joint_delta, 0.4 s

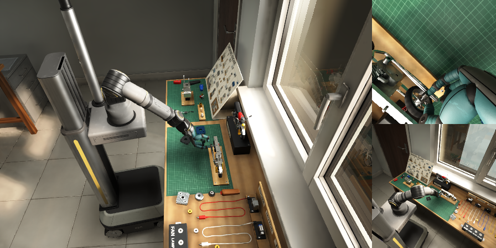R joints 83 45 50 125 43 -14 94, 470 -233 77, 95 -20 -25, -25 4 -97, 11, tips 15 25 91, 17 61 105, 5 37 62. Torso joints 527. Base. Camera 249 -1055 998, 10 72 -68, 98 -18 -5

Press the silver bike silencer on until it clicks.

R465493480476526512495499t500500500i500500500m500500500 B500500500
